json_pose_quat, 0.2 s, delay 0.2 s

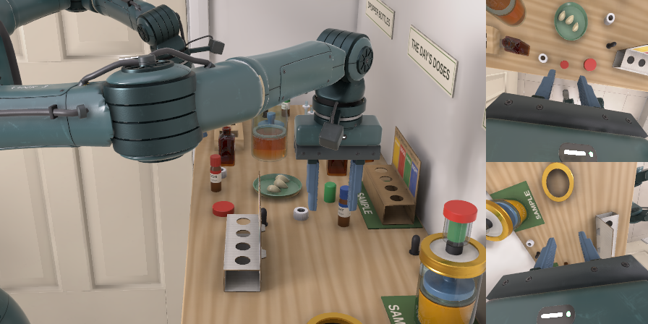R 579 -202 170, 0 1 -100, -97 23 0, 44. L 458 191 141, 33 -9 -94, -23 -97 1, 44. Base. Camera 283 -936 589, 20 89 -42, 97 -22 0
{"right": {"position": [0.579, -0.202, 0.170], "rotation": [0.002, -0.619, 0.785, 0.004], "gripper": 0.044}, "left": {"position": [0.458, 0.191, 0.141], "rotation": [0.025, 0.978, -0.115, 0.173], "gripper": 0.044}, "base": [0.000, 0.000, 0.000]}

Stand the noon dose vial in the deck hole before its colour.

{"right": {"position": [0.579, -0.201, 0.170]}, "left": {"position": [0.470, 0.193, 0.103], "gripper": 0.034}}
